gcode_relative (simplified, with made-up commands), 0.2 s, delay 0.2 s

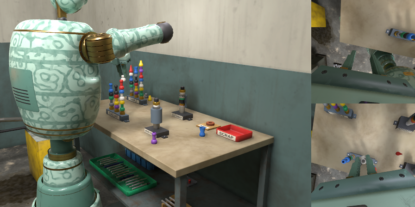R 399 -1 1080, 32 6 -94, 22 -98 1, 18. L 349 277 1085, 0 1 -100, -26 -97 -1, 44. Base. Camera -742 -1181 1347, 74 62 -25, 64 -77 -1

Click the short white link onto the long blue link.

T1 G91 G1 X-4.8 Y26.9 Z-4.3 A-0.5 B-0.2 C0.7 S0.2
